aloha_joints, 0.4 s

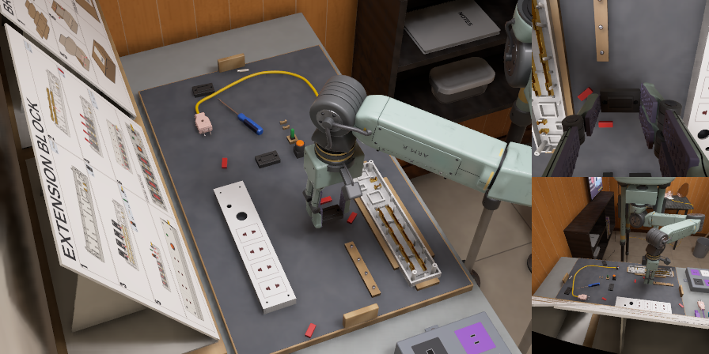R joints -72 99 79 112 78 96 -136, 660 111 91, 1 0 -100, 100 6 1, 43. Torso joints 607. Base. Camera 972 861 1124, -17 -63 -76, -96 28 -2
[-1.254, 1.730, 1.381, 1.960, 1.354, 1.673, -2.365, 0.36, 0.607, 0.000, 0.000, 0.000]

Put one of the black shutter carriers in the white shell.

[-1.518, 1.698, 1.326, 2.095, 1.335, 1.710, -2.241, 0.31, 0.608, 0.000, 0.000, 0.000]
